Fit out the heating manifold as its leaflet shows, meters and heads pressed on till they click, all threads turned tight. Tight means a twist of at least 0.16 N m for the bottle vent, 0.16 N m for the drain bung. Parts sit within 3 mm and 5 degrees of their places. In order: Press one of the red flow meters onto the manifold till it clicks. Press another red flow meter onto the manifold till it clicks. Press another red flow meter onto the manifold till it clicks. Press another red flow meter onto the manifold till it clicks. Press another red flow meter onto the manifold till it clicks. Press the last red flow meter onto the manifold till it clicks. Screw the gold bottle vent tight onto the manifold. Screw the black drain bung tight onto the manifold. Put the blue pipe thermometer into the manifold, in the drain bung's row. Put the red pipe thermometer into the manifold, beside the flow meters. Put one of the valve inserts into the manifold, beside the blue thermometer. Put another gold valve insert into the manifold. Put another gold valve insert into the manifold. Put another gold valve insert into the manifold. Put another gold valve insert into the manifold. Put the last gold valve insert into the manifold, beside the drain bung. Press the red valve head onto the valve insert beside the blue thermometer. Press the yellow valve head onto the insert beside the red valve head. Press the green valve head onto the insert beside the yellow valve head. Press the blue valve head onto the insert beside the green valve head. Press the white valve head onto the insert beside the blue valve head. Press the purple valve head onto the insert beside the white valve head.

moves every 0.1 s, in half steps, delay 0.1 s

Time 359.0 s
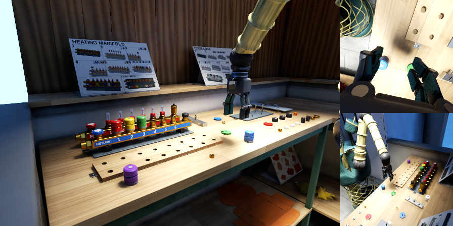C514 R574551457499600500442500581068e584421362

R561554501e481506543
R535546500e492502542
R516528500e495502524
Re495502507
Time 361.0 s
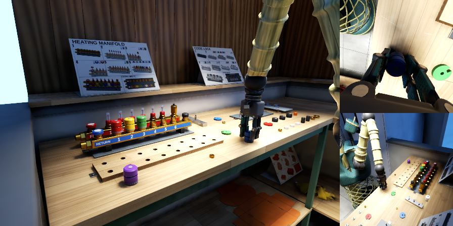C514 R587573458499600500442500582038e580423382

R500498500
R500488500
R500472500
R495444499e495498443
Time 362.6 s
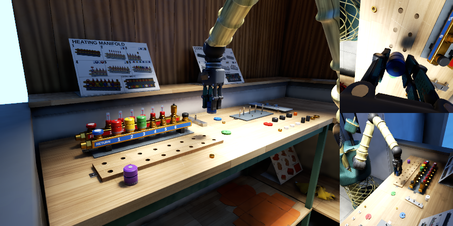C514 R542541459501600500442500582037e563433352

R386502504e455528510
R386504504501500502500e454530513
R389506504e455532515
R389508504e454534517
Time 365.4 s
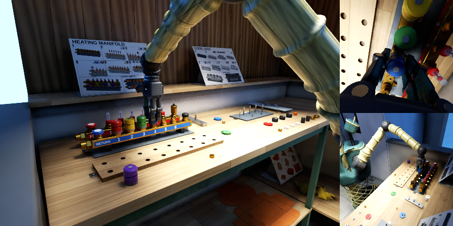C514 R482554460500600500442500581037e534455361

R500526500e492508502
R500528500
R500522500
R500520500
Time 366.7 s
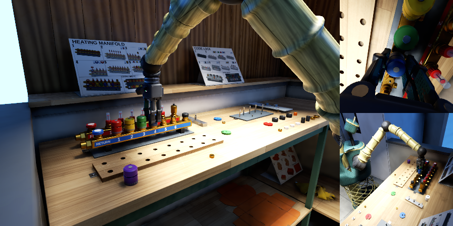C514 R482556460500600500442500581037e534455361

hold
hold
hold
R501496497
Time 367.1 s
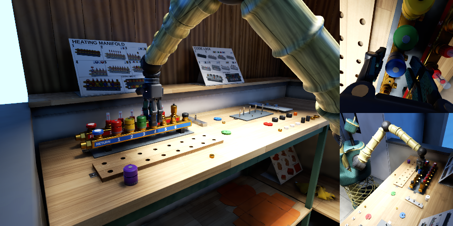C514 R482556461500600500442500581056e534455361

R502470499e507494492
R503442505e514486492
R507416517e523476503
R513406530e525472515
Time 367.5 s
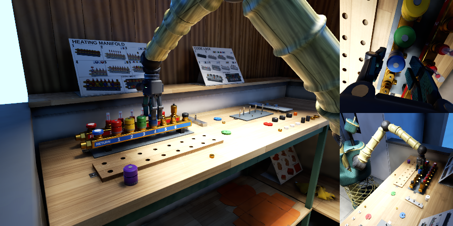C514 R482550461500600500442500582056e536454360

R521416555504500502500e523474528
R528434576506500503500e519480540
R534460591511500503500e512488549
R540482600514500504500e508492549
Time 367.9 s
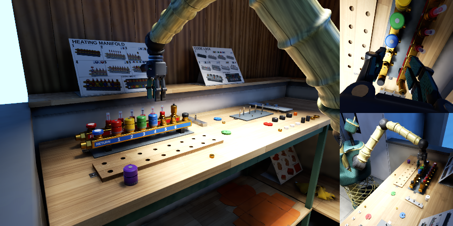C514 R486532472499600503442497581056e540448366

R541498601516500504500e504496551
R541508601517500506503e502500552
R541518601517500506500e502504555
R538528601517500506500e501506557
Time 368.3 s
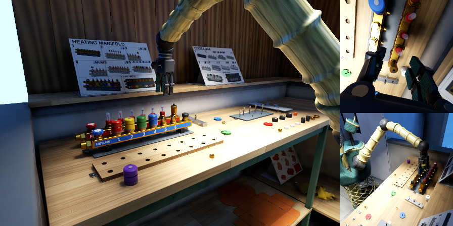C514 R494530494495599513442487581056e542447378

R537538599517500506500e499510558
R535548593517500506500e498514559
R530562584512500505500e497518562
R526574573508500502500e494524569
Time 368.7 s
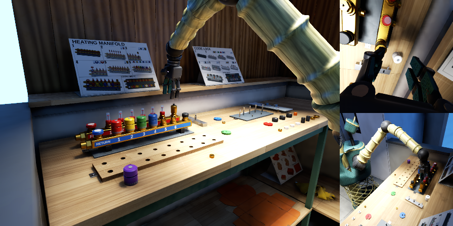C514 R502538515491597524443475578059e542449391

R516588555e490530562
R509594536e486534552
R504580519e487528538
R501560509e488522523
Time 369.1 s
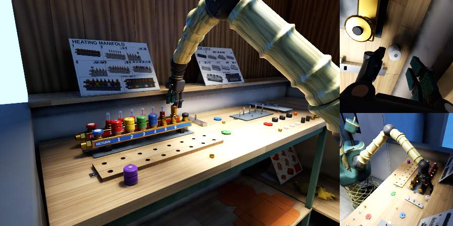C514 R506556528490596527443472578059e540455405

R501532502
hold
hold
hold
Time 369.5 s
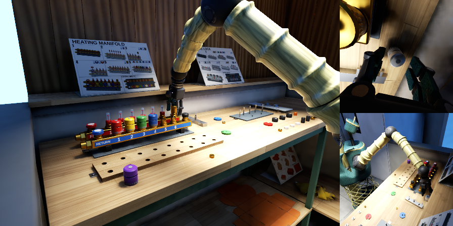C514 R506564530490596527443472577059e538458408

hold
hold
R499514503
R498530508
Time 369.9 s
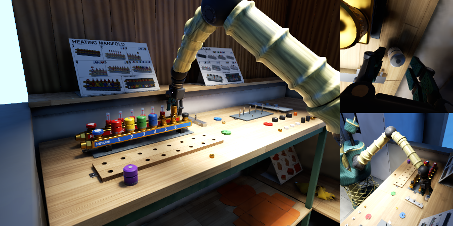C514 R506564530490596527443472577059e538458408

R497538511
R497534511500500500494
R499522505
R500510500
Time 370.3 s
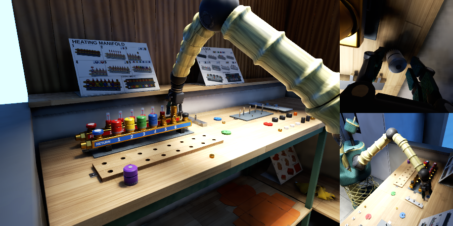C514 R505571532490596527443472577058e537461412

hold
R500500500
R500500500500500500460
R499498498500500500460
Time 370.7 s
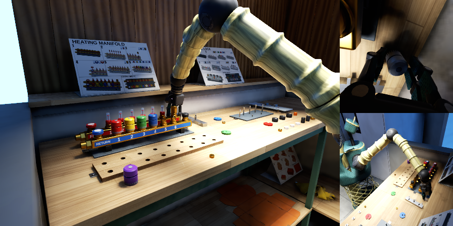C514 R505573532490596527443472577053e537462413

R501498497500500500460
R500506500500500500490
R499508503500500500490
R499498503501500502490e497502495
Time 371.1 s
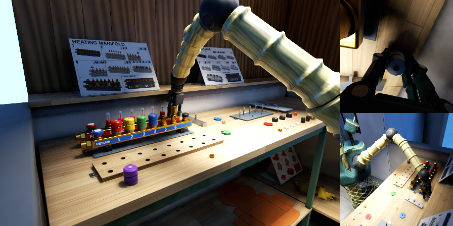C514 R505572532490596527443472577037e537462413

R500482500501500502490e498496489
R500448493502500499490
R501414486
R502396476500500500500e517462458
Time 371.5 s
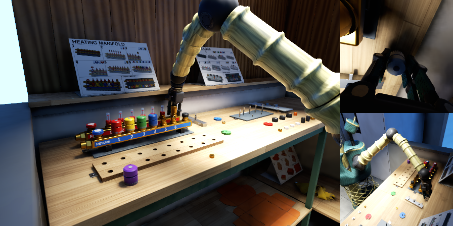C514 R505567532490596527443472577037e537460411

R501396469e516464451
R495402456494500497500e511470447
R491408441489500493500
R485422423487502489500
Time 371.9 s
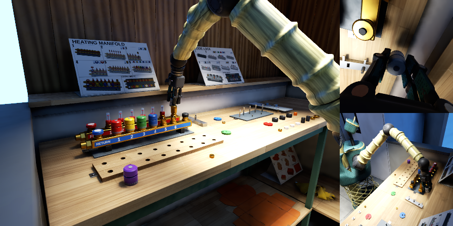C514 R505546525490596526443473578037e541452400

R482440409486502487500e495490436
R477460400484500488500e490496432
R475474394484500488500e491496433
R476486391484502488500e492498435
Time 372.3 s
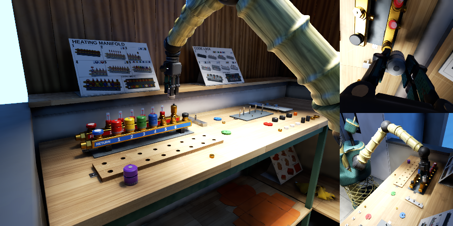C514 R501532507498599517442485580037e541449386

R475496390485502490500e492502435
R473510391488500491500e493506432
R474526395490500494500e490508432
R479548413e488514440
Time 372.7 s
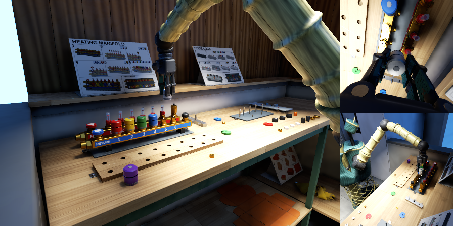C514 R496531483505600508442497581037e540449371

R486568432e484518453
R493570460
R497556483
R501530497
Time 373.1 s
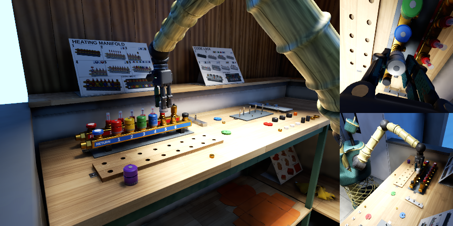C514 R493544469506600505442499581037e537452361

hold
hold
R501498497
hold
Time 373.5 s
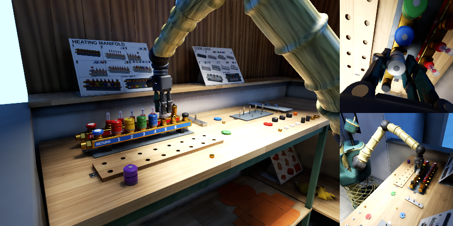C514 R493548468506600505442500581037e536453361

hold
R498502501
R498506501
R498512501
R499514498
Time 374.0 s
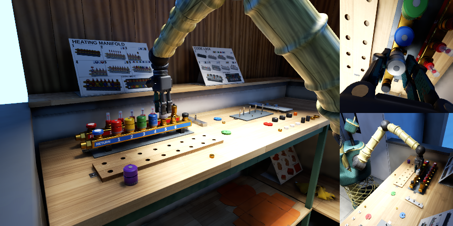C514 R493548468506600505442500581037e536453361

R501516497e492510498
R502518499
R500520500
R500518500
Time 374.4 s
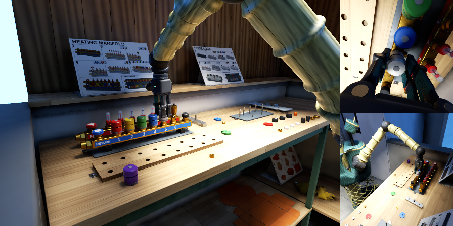C514 R493552468506600505442499581037e535455362

R500520500
R500524500
R500526500
R500528500
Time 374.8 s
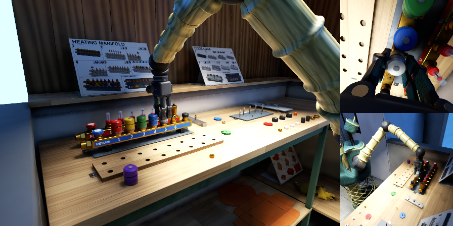C514 R493554468506600505442499581037e534455362

R500522500
hold
R498516501
R498508501
